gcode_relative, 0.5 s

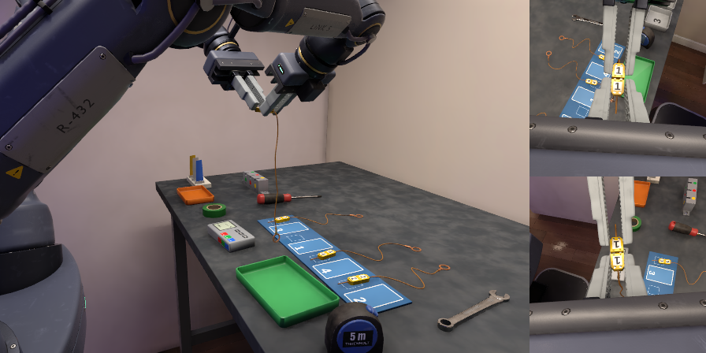R 523 117 1123, -29 71 -64, 93 37 0, 15. L 509 153 1131, 28 -69 -67, -93 -37 0, 15. Camera 267 -542 1182, 33 91 -26, 94 -35 0

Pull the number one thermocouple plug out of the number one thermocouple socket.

T1 G91 G1 X6.6 Y-16.6 Z0.7 A0.0 B0.0 C0.0 S0.1
T2 G91 G1 X-0.3 Y-0.4 Z0.2 A0.0 B0.0 C0.0 S0.0
